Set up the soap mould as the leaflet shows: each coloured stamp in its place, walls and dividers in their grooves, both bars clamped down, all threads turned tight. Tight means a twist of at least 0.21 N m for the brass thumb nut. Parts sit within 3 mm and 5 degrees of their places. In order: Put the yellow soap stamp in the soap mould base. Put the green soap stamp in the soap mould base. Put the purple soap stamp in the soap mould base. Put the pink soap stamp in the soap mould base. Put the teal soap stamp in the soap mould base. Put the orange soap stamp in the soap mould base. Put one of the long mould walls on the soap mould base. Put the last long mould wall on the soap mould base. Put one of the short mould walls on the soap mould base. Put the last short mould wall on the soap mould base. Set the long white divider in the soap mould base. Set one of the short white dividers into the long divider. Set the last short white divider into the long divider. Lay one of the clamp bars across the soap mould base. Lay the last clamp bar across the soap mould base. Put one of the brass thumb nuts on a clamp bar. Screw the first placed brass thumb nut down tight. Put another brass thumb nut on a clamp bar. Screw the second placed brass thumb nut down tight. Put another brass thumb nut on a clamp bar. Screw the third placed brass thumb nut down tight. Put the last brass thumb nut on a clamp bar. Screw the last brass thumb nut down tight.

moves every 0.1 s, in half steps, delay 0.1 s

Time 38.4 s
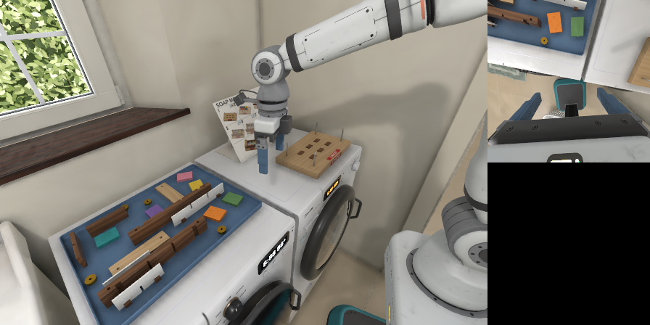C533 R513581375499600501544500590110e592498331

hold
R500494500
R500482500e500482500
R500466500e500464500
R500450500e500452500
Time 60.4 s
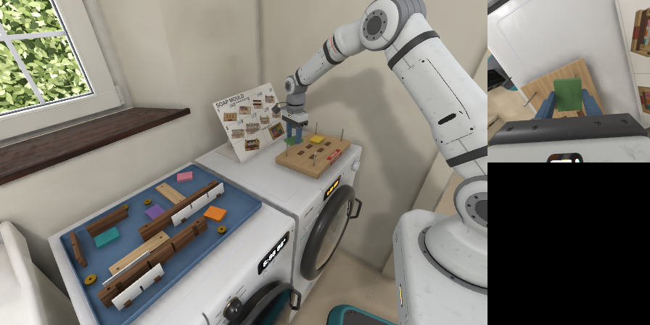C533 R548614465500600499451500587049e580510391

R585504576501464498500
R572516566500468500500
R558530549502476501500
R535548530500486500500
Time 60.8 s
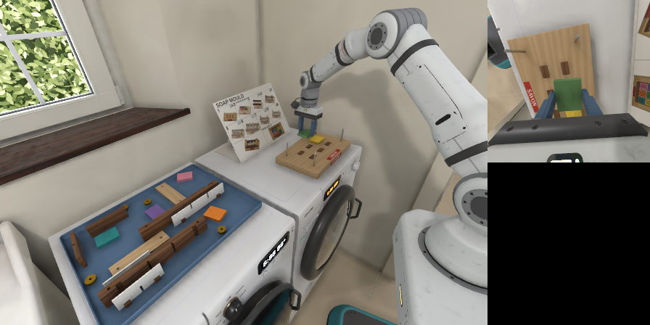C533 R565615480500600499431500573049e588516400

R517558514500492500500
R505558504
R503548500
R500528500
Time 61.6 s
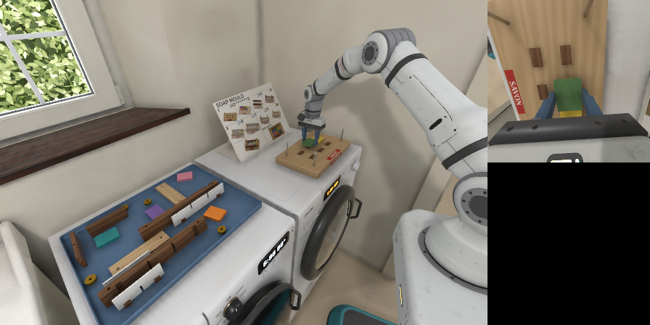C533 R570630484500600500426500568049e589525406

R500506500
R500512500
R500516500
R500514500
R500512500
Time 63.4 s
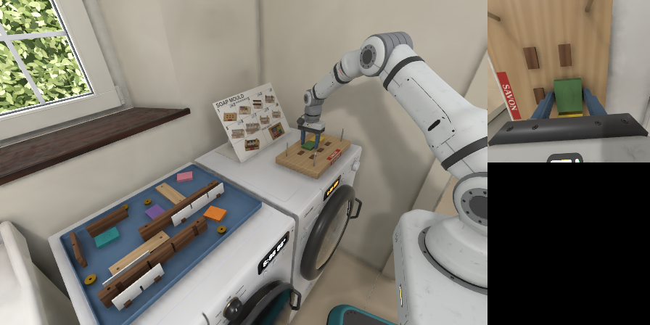C533 R570634484500600500426500568058e589527407

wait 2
R500484500
R500466500
R500444500
R501432498
R500424500
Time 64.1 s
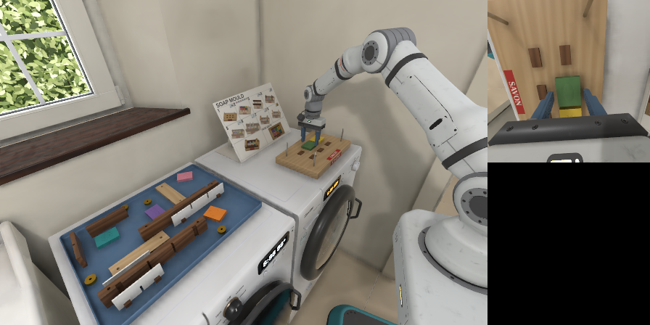C533 R570628484500600500426500568058e589524405

R500426500
R500440500
R500458500
R500478500
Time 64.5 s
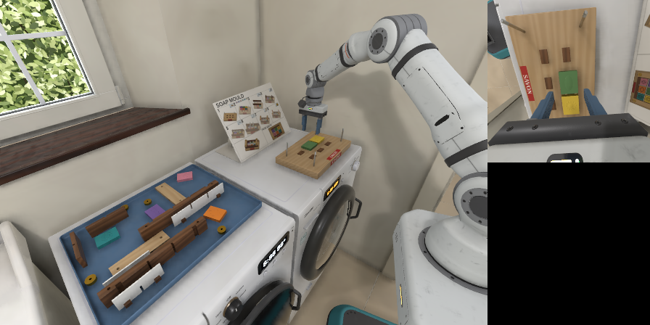C533 R570614484500600500426500568058e590518401

hold
R500500500
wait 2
B499500501
B497500504
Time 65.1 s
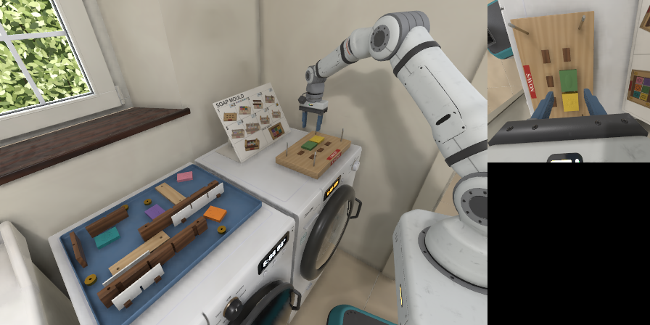C533 R570611484500600500426500568058e590517401

B494500508
B492500513
B493500515
B495500513
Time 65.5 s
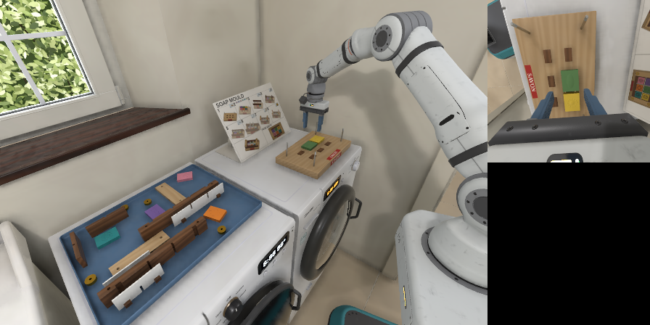C533 R571611483500600500426500567058e592517400

hold
hold
B499501506
B499501506
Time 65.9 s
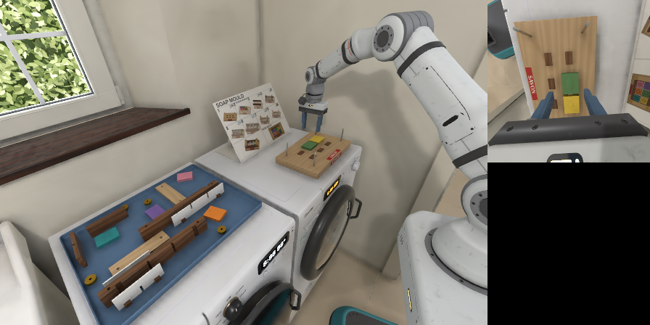C533 R569611482500600500425500566058e591517399

B499501506
B499501506
B498501507
B497501508
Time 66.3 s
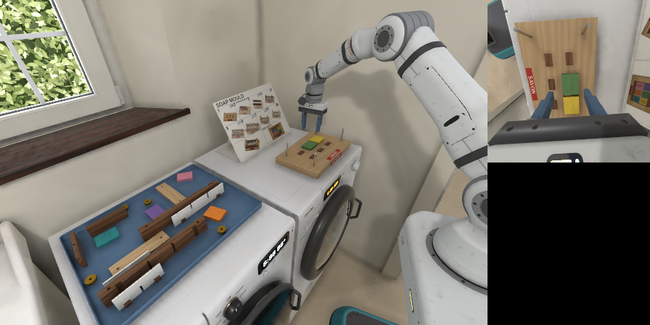C533 R569611481500600500424500566058e592517398

B497502508
B497502509
B496502510
B496502511
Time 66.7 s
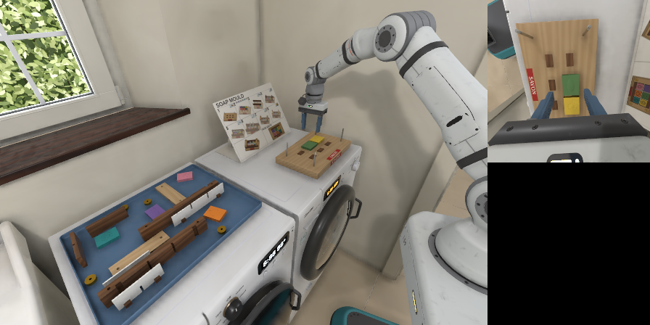C533 R568611480500600500424500565058e592517398

B496502512
B495503513
B495503514
B495503515
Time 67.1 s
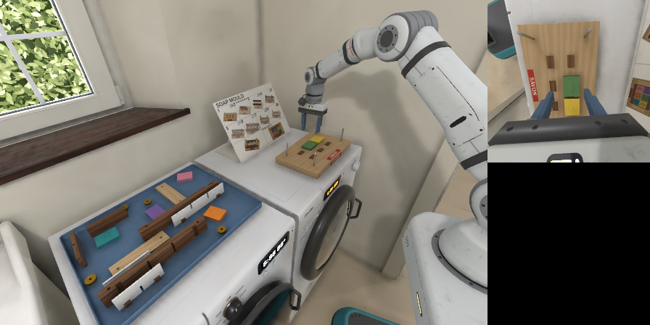C533 R568611479500600500423500564058e593517397

B495503515
B495503516
B495504517
B495504518
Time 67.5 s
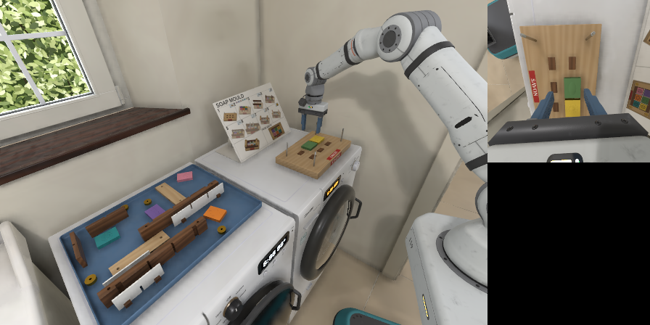C533 R568611478500600500422500563058e594517396

B495504519
B502500498
hold
hold
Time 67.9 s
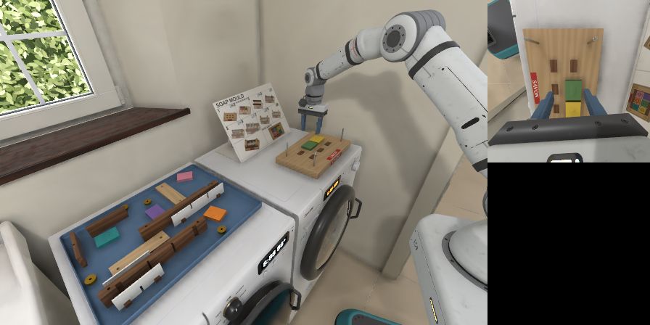C533 R567611476500600500421500562058e594517395

hold
hold
hold
hold
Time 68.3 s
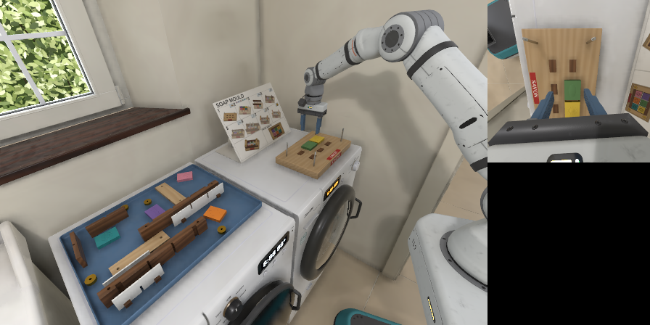C533 R567611476500600500421500562058e593517395

hold
hold
hold
B500500500
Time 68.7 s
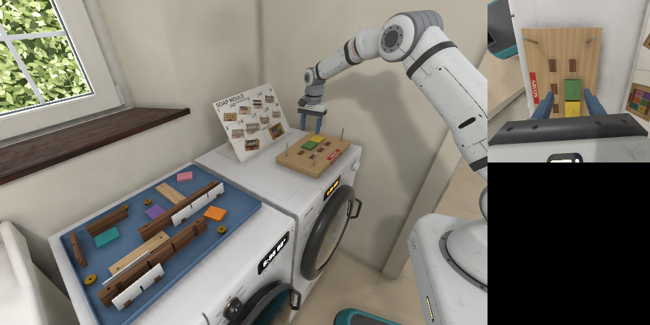C533 R567611477500600500422500562058e593517395

hold
hold
hold
hold
B501500499
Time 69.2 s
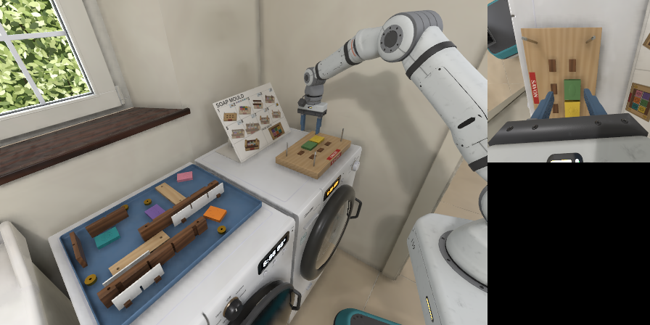C533 R567611477500600500422500562058e593517395

B503500497
B505500493
B505500491
B504500490
